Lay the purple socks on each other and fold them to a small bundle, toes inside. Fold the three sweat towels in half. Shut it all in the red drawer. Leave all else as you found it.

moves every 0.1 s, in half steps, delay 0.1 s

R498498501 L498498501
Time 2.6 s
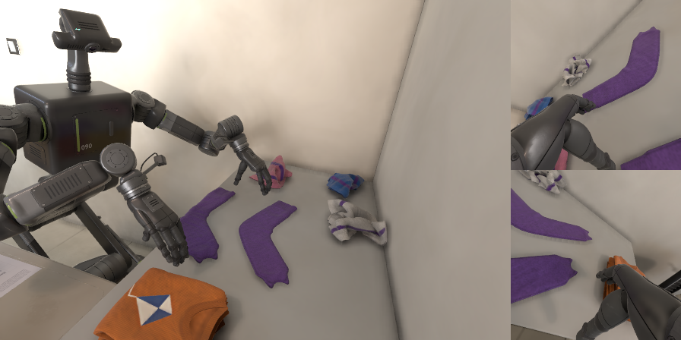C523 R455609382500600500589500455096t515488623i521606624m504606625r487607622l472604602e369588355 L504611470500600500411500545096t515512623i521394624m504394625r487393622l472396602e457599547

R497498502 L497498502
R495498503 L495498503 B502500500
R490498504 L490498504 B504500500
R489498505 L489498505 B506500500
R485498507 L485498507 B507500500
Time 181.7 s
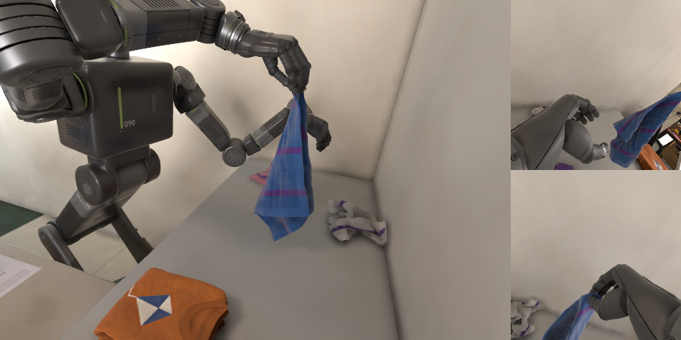C523 R521514399555584503578451461000t516544622i521557625m504556624r488552622l473554609e429501344 L546558457458532415411501545050t514486624i521421626m504421626r487420622l473418609e485595512

hold
hold
hold
hold
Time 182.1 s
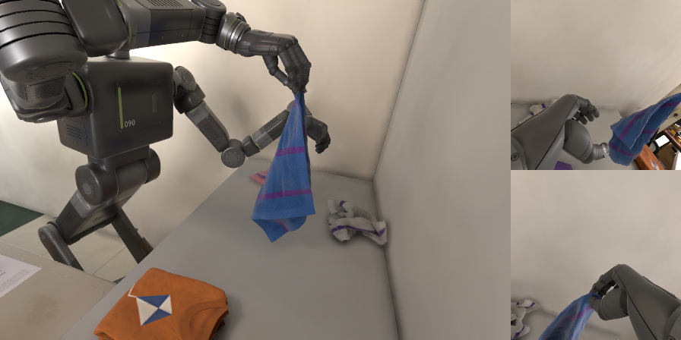C523 R522514399555584501577450461000t516544622i521557625m504556624r488552622l473554609e430500344 L546559457457531415411500545050t514486624i521421626m504421626r487420622l473418609e485595512

R496498499 L498496500
hold
R495498497
hold
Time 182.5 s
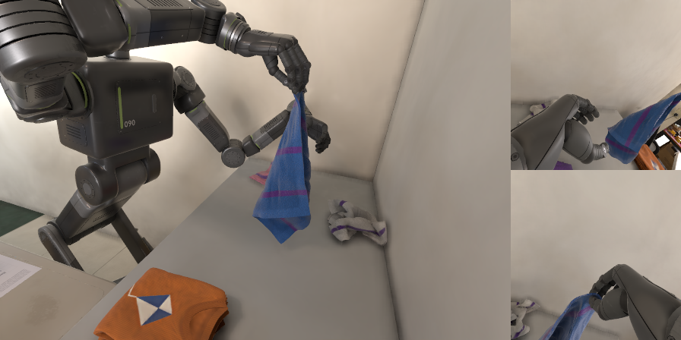C523 R521514398555584501577450461000t516544622i521557625m504556624r488552622l473554609e430500344 L546559457457531415411500545050t514486624i521421626m504421626r487420622l473418609e485595512

R496498499
hold
hold
hold
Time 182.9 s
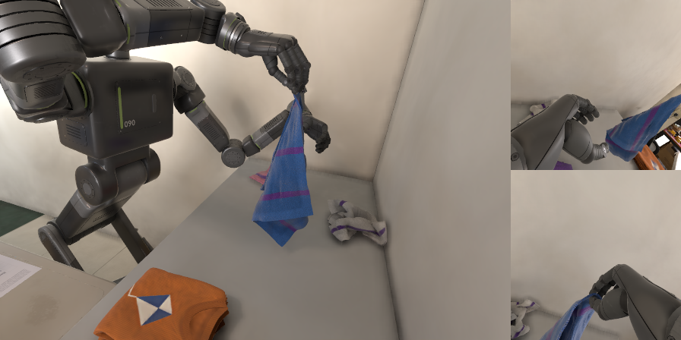C523 R521514398555584501577450461000t516544622i521557625m504556624r488552622l473554609e430500344 L546559457457531415411500545050t514486624i521421626m504421626r487420622l473418609e485595512

hold
hold
hold
hold
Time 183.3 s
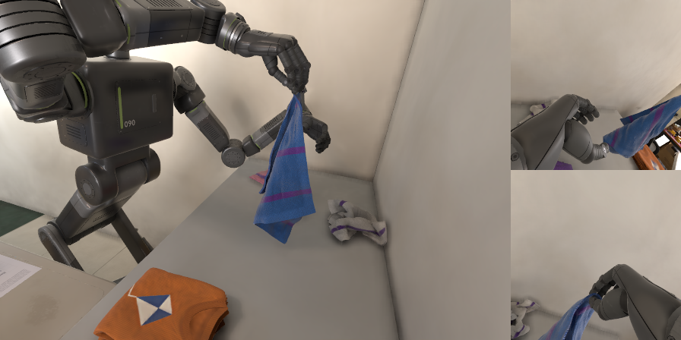C523 R521514398555584501577450461000t516544622i521557625m504556624r488552622l473554609e430500344 L546559457457531415411500545050t514486624i521421626m504421626r487420622l473418609e485595512

hold
hold
hold
hold
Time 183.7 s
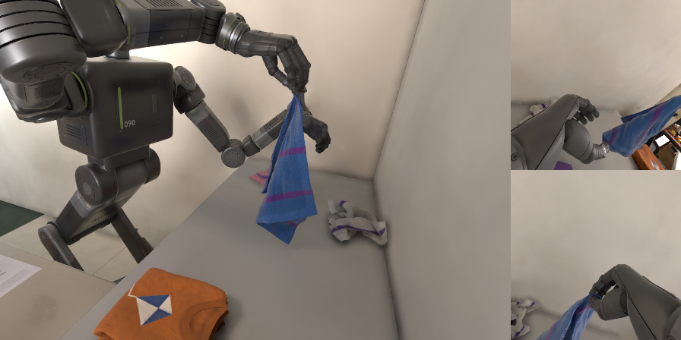C523 R521514398555584501577450461000t516544622i521557625m504556624r488552622l473554609e430500344 L546559457457531415411500545050t514486624i521421626m504421626r487420622l473418609e485595512

hold
hold
hold
hold
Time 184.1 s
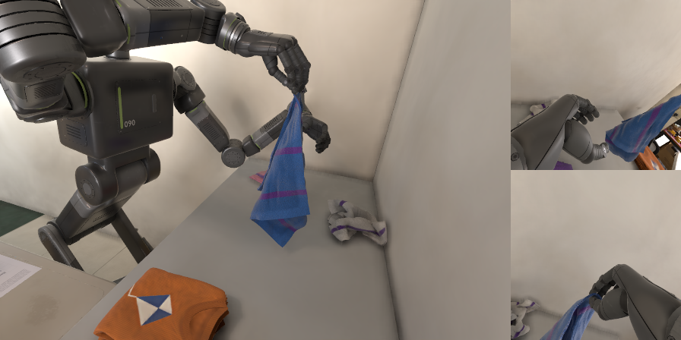C523 R521514398555584501577450461000t516544622i521557625m504556624r488552622l473554609e430500344 L546559457457531415411500545050t514486624i521421626m504421626r487420622l473418609e485595512

hold
hold
hold
hold
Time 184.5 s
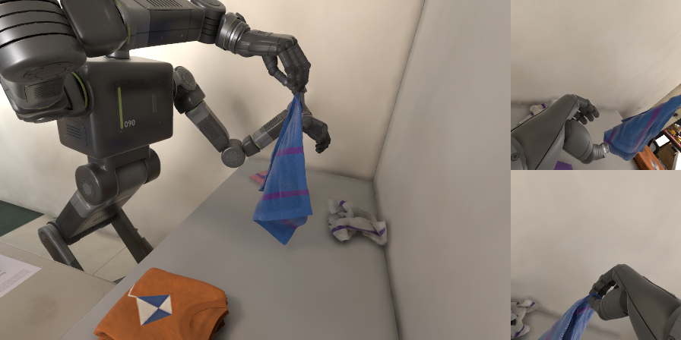C523 R521514398555584501577450461000t516544622i521557625m504556624r488552622l473554609e430500344 L546559457457531415411500545050t514486624i521421626m504421626r487420622l473418609e485595512

hold
hold
hold
hold
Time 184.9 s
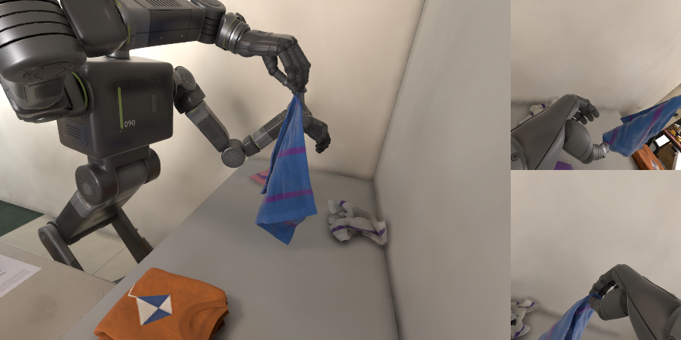C523 R521514398555584501577450461000t516544622i521557625m504556624r488552622l473554609e430500344 L546559457457531415411500545050t514486624i521421626m504421626r487420622l473418609e485595512

hold
hold
hold
hold
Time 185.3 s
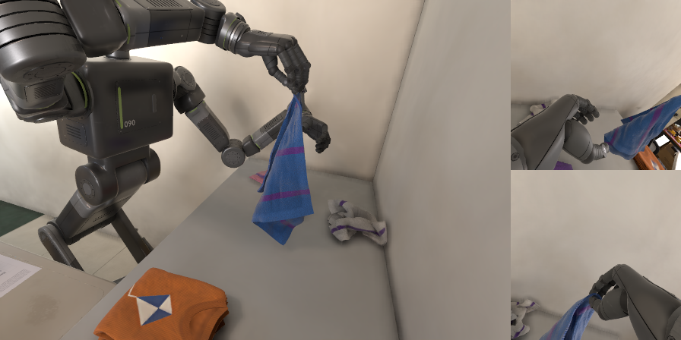C523 R521514398555584501577450461000t516544622i521557625m504556624r488552622l473554609e430500344 L546559457457531415411500545050t514486624i521421626m504421626r487420622l473418609e485595512

hold
hold
hold
hold
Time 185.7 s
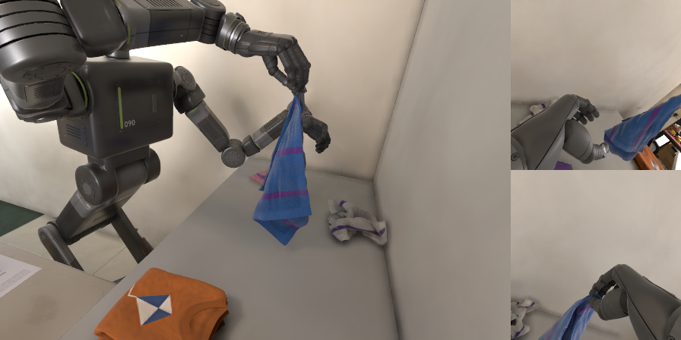C523 R521514398555584501577450461000t516544622i521557625m504556624r488552622l473554609e430500344 L546559457457531415411500545050t514486624i521421626m504421626r487420622l473418609e485595512

hold
hold
hold
hold
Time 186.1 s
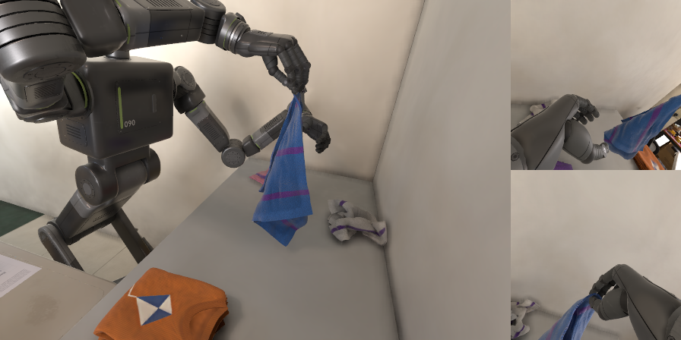C523 R521514398555584501577450461000t516544622i521557625m504556624r488552622l473554609e430500344 L546559457457531415411500545050t514486624i521421626m504421626r487420622l473418609e485595512

hold
hold
hold
hold
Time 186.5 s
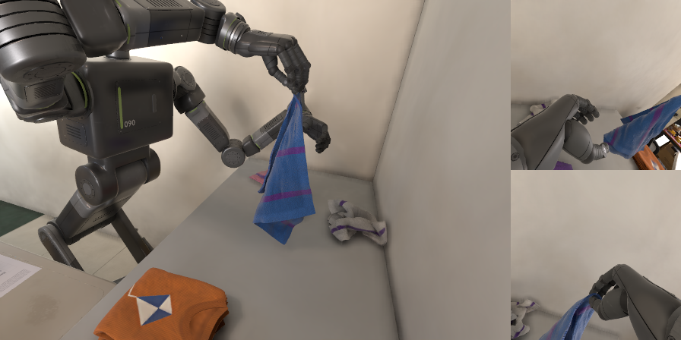C523 R521514398555584501577450461000t516544622i521557625m504556624r488552622l473554609e430500344 L546559457457531415411500545050t514486624i521421626m504421626r487420622l473418609e485595512

hold
hold
hold
hold
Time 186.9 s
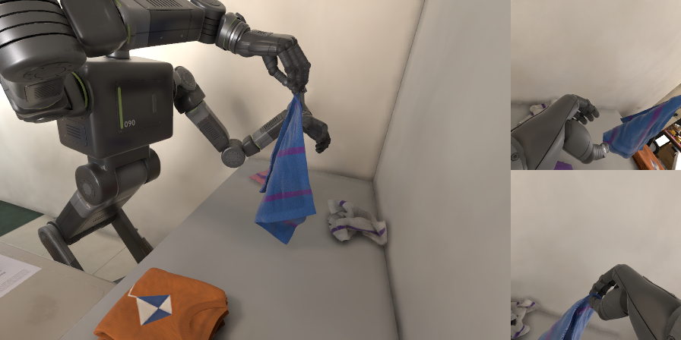C523 R521514398555584501577450461000t516544622i521557625m504556624r488552622l473554609e430500344 L546559457457531415411500545050t514486624i521421626m504421626r487420622l473418609e485595512

hold
hold
hold
hold
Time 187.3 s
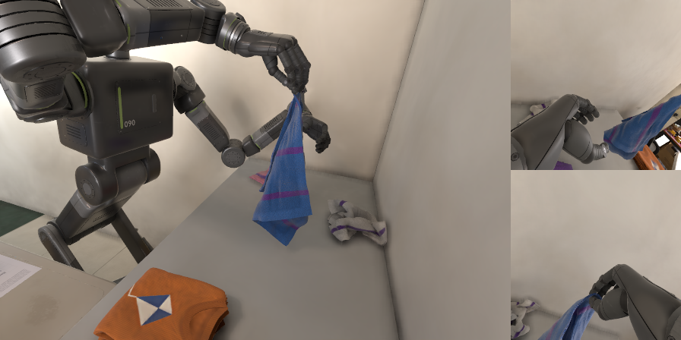C523 R521514398555584501577450461000t516544622i521557625m504556624r488552622l473554609e430500344 L546559457457531415411500545050t514486624i521421626m504421626r487420622l473418609e485595512

hold
hold
hold
hold
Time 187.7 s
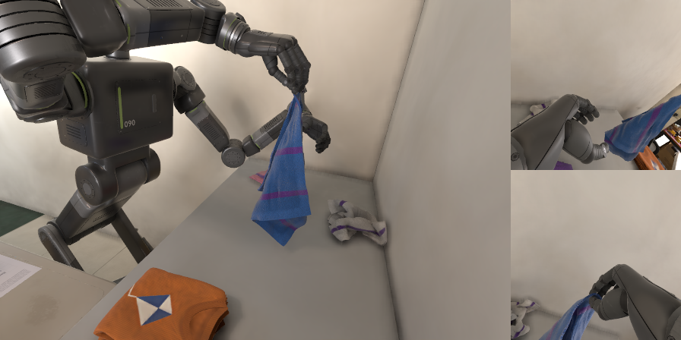C523 R521514398555584501577450461000t516544622i521557625m504556624r488552622l473554609e430500344 L546559457457531415411500545050t514486624i521421626m504421626r487420622l473418609e485595512

hold
hold
hold
hold
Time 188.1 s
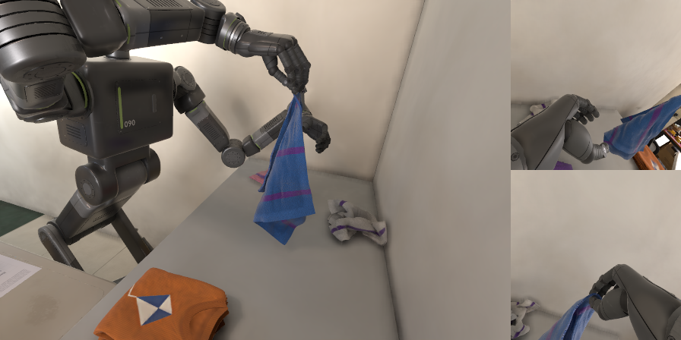C523 R521514398555584501577450461000t516544622i521557625m504556624r488552622l473554609e430500344 L546559457457531415411500545050t514486624i521421626m504421626r487420622l473418609e485595512

hold
hold
hold
hold
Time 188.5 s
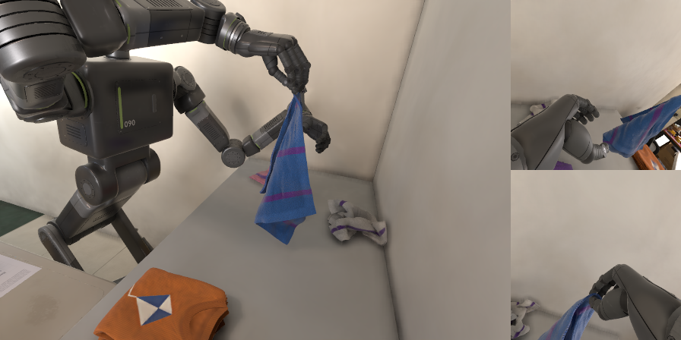C523 R521514398555584501577450461000t516544622i521557625m504556624r488552622l473554609e430500344 L546559457457531415411500545050t514486624i521421626m504421626r487420622l473418609e485595512

hold
hold
hold
hold
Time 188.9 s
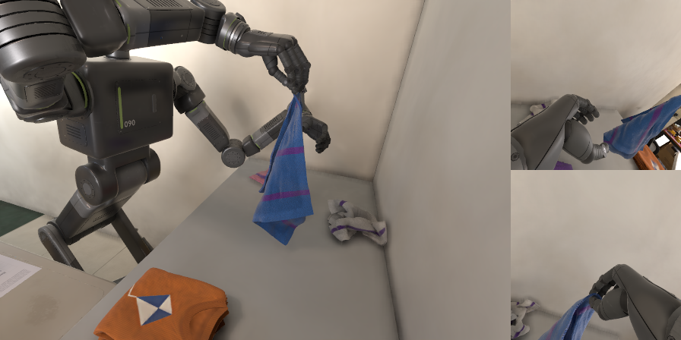C523 R521514398555584501577450461000t516544622i521557625m504556624r488552622l473554609e430500344 L546559457457531415411500545050t514486624i521421626m504421626r487420622l473418609e485595512

hold
hold
hold
hold
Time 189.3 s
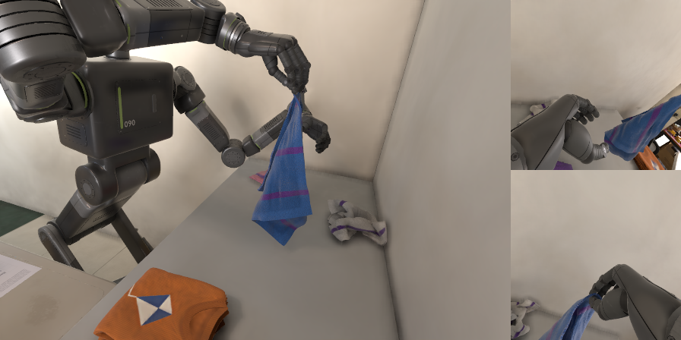C523 R521514398555584501577450461000t516544622i521557625m504556624r488552622l473554609e430500344 L546559457457531415411500545050t514486624i521421626m504421626r487420622l473418609e485595512

hold
hold
hold
hold
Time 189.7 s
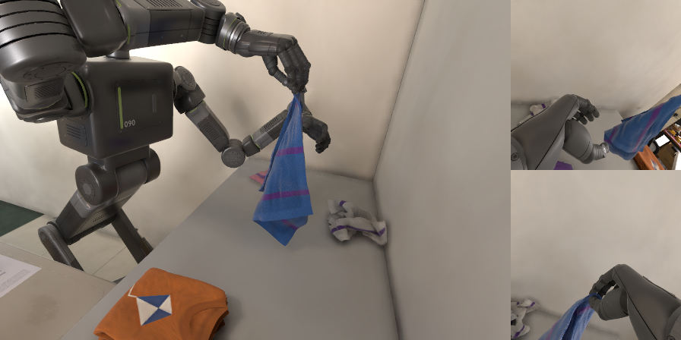C523 R521514398555584501577450461000t516544622i521557625m504556624r488552622l473554609e430500344 L546559457457531415411500545050t514486624i521421626m504421626r487420622l473418609e485595512

hold
hold
hold
hold
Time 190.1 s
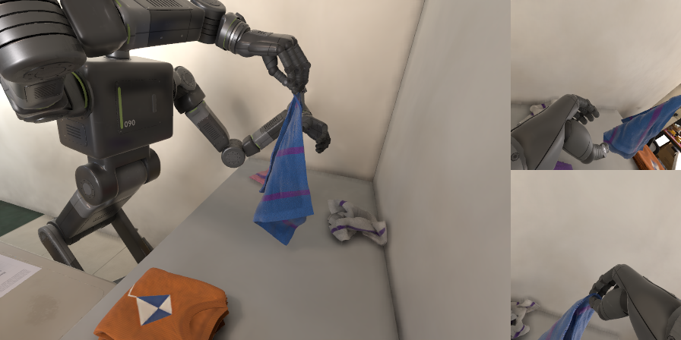C523 R521514398555584501577450461000t516544622i521557625m504556624r488552622l473554609e430500344 L546559457457531415411500545050t514486624i521421626m504421626r487420622l473418609e485595512

hold
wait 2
R498498498504504499500 L496498499
R498498498506508499500 L494500499500498500500t501500500
R498498498508512501500 L494500499
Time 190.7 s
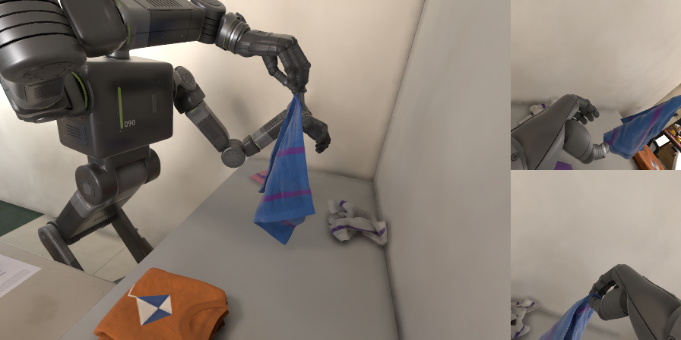C523 R521514398555584501577450459000t516544622i521557625m504556624r488552622l473554609e430500344 L546559457457531415411500545050t515486624i521421626m504421626r487420622l473418609e485595512

R496498501510512500500 L494500499500496500500
R496498499510512500500 L494500499
R498498498510514500500 L494500499500496500500t500499500l500501500
R498498498512514500500 L494500499
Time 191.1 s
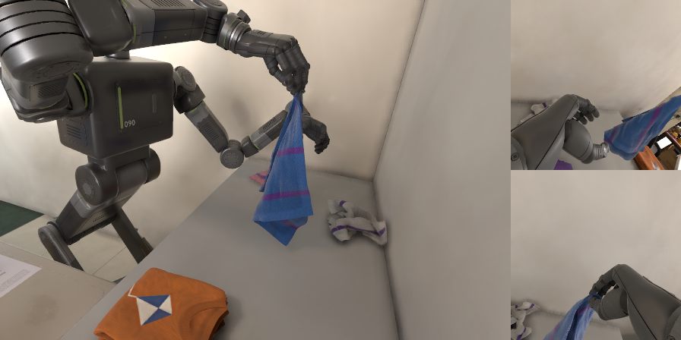C523 R521514398555584502573453450000t516544622i521557625m504556624r488552622l473554609e432500346 L545560457459531414410500543050t515486624i521421626m504421626r487420622l473418609e483596512

R498498498512516500500 L492500499500496500500
R498498498512516500500 L492500499500496500500
R498498498512516500500 L492500499500496500500i500501500m500501500r500501500
R498498498514518500500t502516493 L492500499500496500500
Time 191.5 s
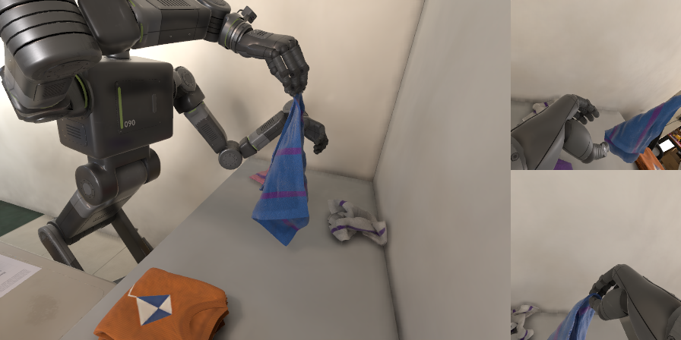C523 R522514398555584503567458439000t516543622i521557625m504556624r488552622l473554609e434499348 L544560457461531413409500541049t515485624i521421626m504421626r487420622l473419609e482598512

R498498498514518500500 L492500499500496500500t500499500
R498498498514518502500 L492502499500496500500
R498498498516520501500 L492502499502496498500m500501499l500501500
R498498498516520499500 L491500497502496498500
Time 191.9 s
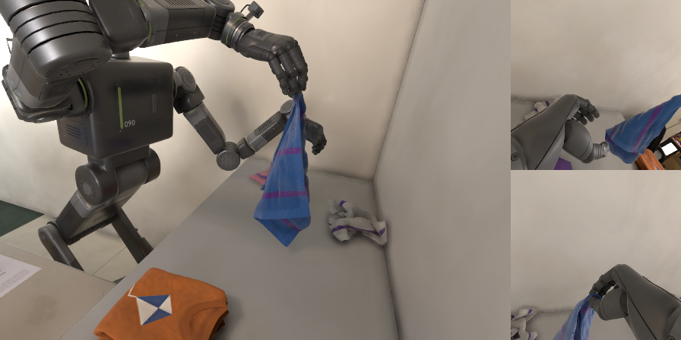C523 R522514398555583505559465427000t516543622i521557625m504556624r488552622l473554609e436499351 L543561457464531412407500538048t515485624i521422626m504422626r487421622l473419609e480599512

R496498499516520499500 L491500497500494500500i500501500r500501500
R498498498516520501500 L489502498
R497498496516522501500 L490502500500496500500
R498498498516522501500 L490502500500494500500t500499500
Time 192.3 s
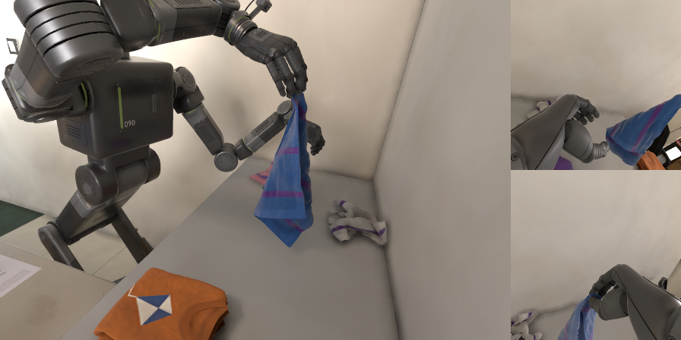C523 R522514398555583506548475416000t516543622i521557625m504556624r488552622l473554609e439499354 L542562457467531411406500535047t515484624i521423626m504423625r487422622l473420609e477601512

R498498498518522499500 L492502499500494500500t499500500m500499500r500501500l500501500
R498498498518524499500e507488517 L489502498500494500500t500495499i500503499m500501500
R498498498518524501500e501476520 L489502498t500499500i500501499
R498498498518524501500e495466521 L489502498500494500500t500495500i500503500
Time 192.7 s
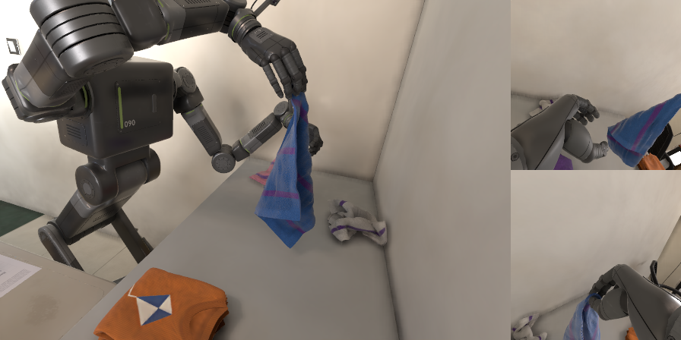C523 R522514398556582508534485407000t516543622i521557625m504556624r488552622l473554609e440496357 L541563457470531410405500531044t515482624i521424625m504423625r487423622l473420609e475602511

R496498499518524501500e495470519 L490500500500494500500t500501500i500499500m500499500l500501500
R496498499518524501500e495472519 L490500500500494498500t500501500m500500501
R498498498520524501500e497474521 L490502500500494500500t500502500i500499500m500501500r500501500
R500498498520524501500e495472521 L489502498500494500500
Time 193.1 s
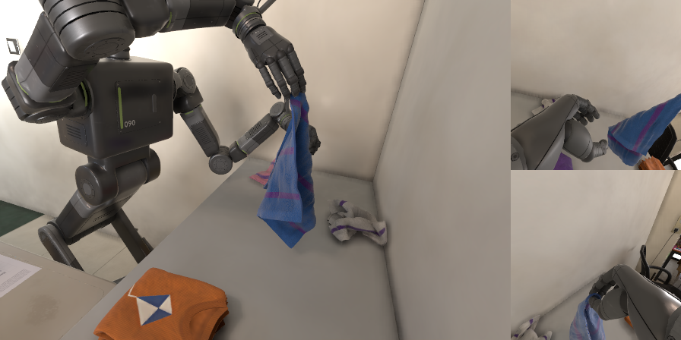C523 R522514398557582509518498402000t516543622i521557625m504556624r488552622l473554609e440491361 L540563457474531409404500527043t515482624i521424625m504423625r487423622l473421609e472604511

R498498498518522501500e495476519 L489502498500496500500
R495498497512516500500
hold
hold
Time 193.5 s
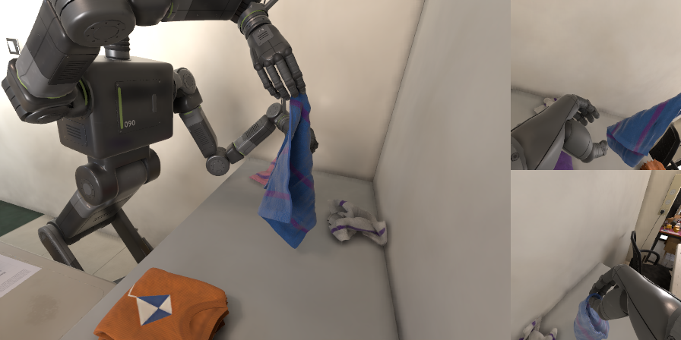C523 R522514398558581510505509401000t516543622i521557625m504556624r488552622l473554609e439488364 L538564457476531408403500525043t515482624i521424625m504424625r487424622l473421609e470605511

hold
hold
hold
hold
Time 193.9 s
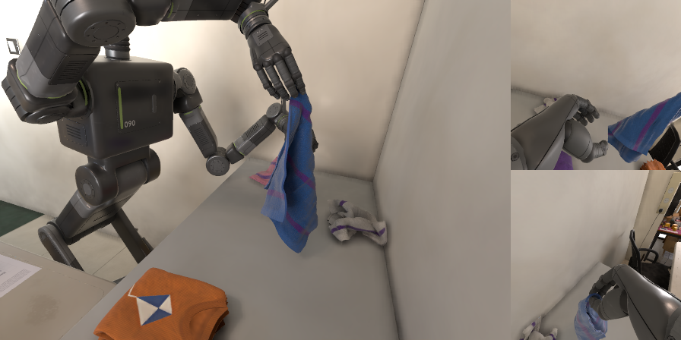C523 R522515398558581510505509401000t516543622i521557625m504556624r488552622l473554609e439488363 L538564457476531408403500525043t515482624i521424625m504424625r487424622l473421609e470605511

L497498496
hold
hold
L496496499
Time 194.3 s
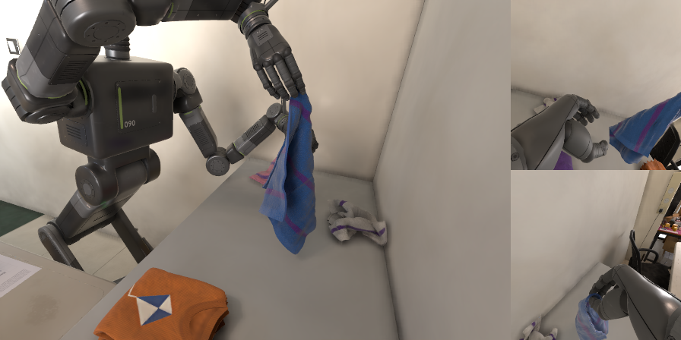C523 R522515398558581510505509401000t516543622i521557625m504556624r488552622l473554609e439488364 L539564456476531408403500525043t515482624i521424625m504424625r487424622l473421609e470605511

hold
hold
hold
hold
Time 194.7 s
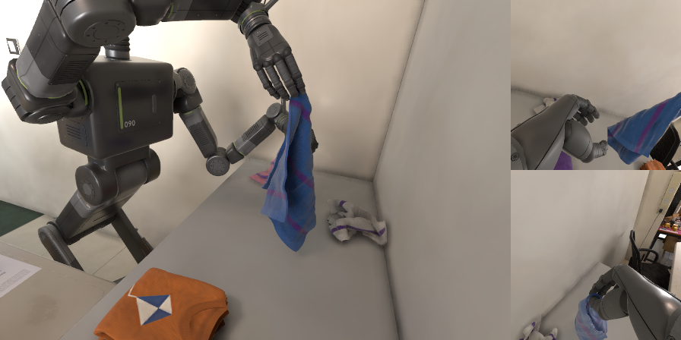C523 R522515398558581510505509401000t516543622i521557625m504556624r488552622l473554609e439488364 L538564456476531408403500525043t515482624i521424625m504424625r487424622l473421609e470605511

R498498498508510499500 L494500499500496500500
R498498498514518500500e502490514 L492502499500494500500m500499500r500501500l500501500e486506490
R498498498518524501500 L490502500500494500500t500495500i500503500m500501500
R496496499520524501500e501486516 L490500500500494498500t500499500i500501500
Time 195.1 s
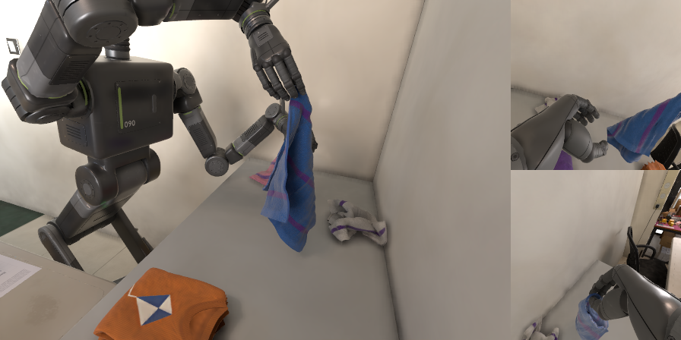C523 R523515398559580510497515401000t516543622i521557625m504556624r488552622l473554609e440487365 L538565456479531407403500523043t515482624i521424625m504424625r487424622l473422609e468606509

R498498498520524501500 L489502498500494500500t500494500i500503500
R498498498518524499500e500490514 L489502498500494500500t500501500i500499500l500501500
R498500498518524501500 L489502498e487506506
R496498499518524501500 L489502498500496500500i500499500r500501500e486506514
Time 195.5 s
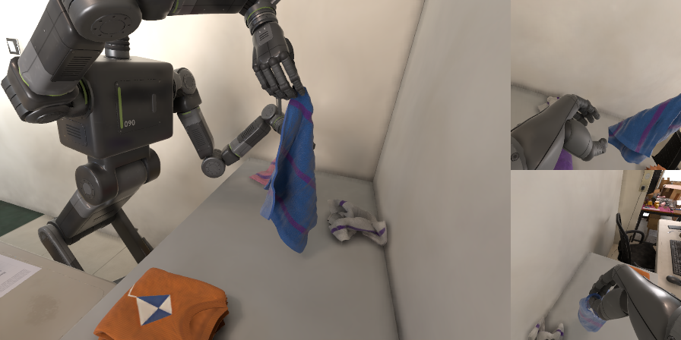C523 R523515398560579511481528406000t516543622i521557625m504556624r488552622l473554609e440485368 L536566456482531407402500519038t515479624i521426625m504425625r487424622l473423609e465607509

R496498499518522501500e502494512 L489502498500494500500
R498498498518522499500e496486513 L490500500500494500500m500499500
R498496498518522499500 L489500498500494500500t500495500i500502500m500501500
R495498497518522501500 L489502498t500499500i500501500l500501500
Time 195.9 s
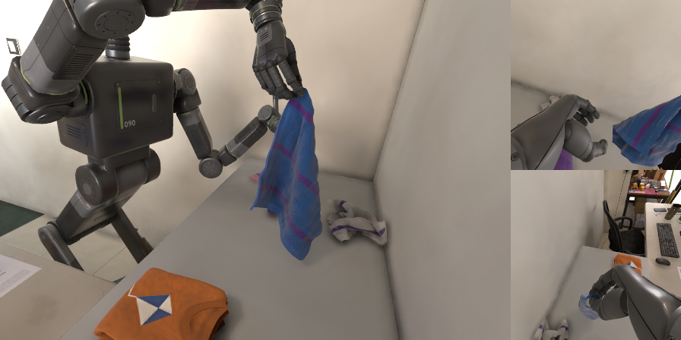C523 R523515398562578511466539414000t515543622i521557625m504556624r488552622l473554609e441484371 L535566456486531406401500515041t515481624i521425625m504425625r487425622l473423609e463608510

R497498496518522501500 L491502497500496500500t500494499i500503500e487504508
R498500498516520501500 L492502499500496498500t500502500i500500501r500501500e487504516
R498500500516520499500 L492502499500494498500i500500501
R498500500516520499500 L492502499t500503501i500499500
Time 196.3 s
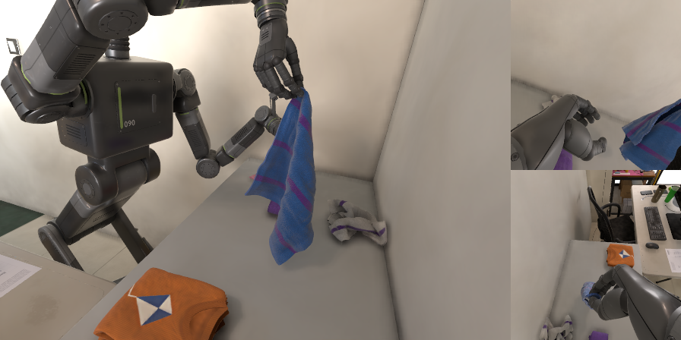C523 R523515397563577511454548426000t515543622i521557625m504556624r488552622l473554609e442485371 L534567456489531406401500512036t515477624i521427626m504426625r487426622l473424609e460609512

R497498496514520500500 L491500497500496500500e489502508
R497498496514518502500 L491500497500496500500e489500518
R498498498514516500500 L492502499500496500500e489500522
R498498500514516500500 L492500499500496500500i500501500m500501501l500501500e489500518
